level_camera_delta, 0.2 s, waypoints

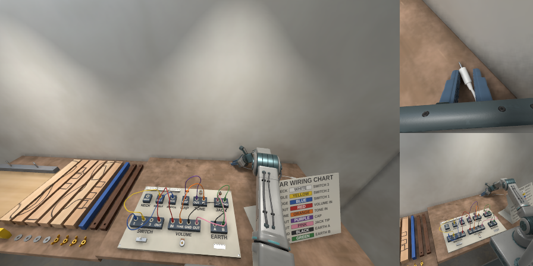R 264 753 767, -52 73 43, 64 0 77, 21. Base. Camera 769, 0 53 85, 100 0 0

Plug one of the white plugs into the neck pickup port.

R500500500500500500480 B500500500
